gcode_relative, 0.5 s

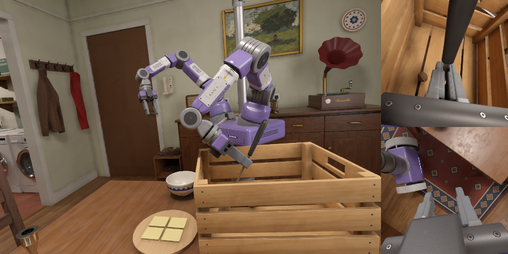R 440 -234 333, 0 37 -93, 100 0 0, 40. L 382 387 187, -53 52 -67, 59 79 15, 8. Camera 826 800 418, -51 -84 -17, -84 53 -9

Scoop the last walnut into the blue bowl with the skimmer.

T1 G91 G1 X0.0 Y-0.1 Z0.0
T2 G91 G1 X0.1 Y-0.1 Z0.0 A0.0 B0.0 C0.0 S0.0
